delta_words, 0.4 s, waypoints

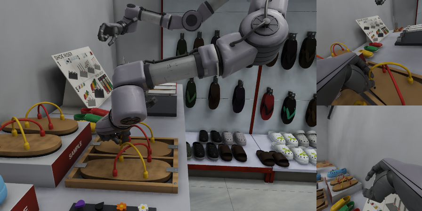R -239 76 1075, -8 68 -73, -81 -47 -35, 11, tips 15 28 124, 22 65 125, 5 43 74, -11 40 66, -27 38 59. L -112 331 612, 11 93 35, 75 15 -64, 4, tips 15 -37 124, 21 -56 125, 5 -56 125, -12 -43 55, -28 -40 50. Base. Camera 390, 0 34 94, 100 0 0

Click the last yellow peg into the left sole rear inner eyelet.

R right 0 open 1t500500500i500500500m500500499r500500500l500500500 L right 7 down 8 near 4 tipaway 3 tipright 1 close 4t502481493i499509496m500510495r500500500l500500500 B500500500
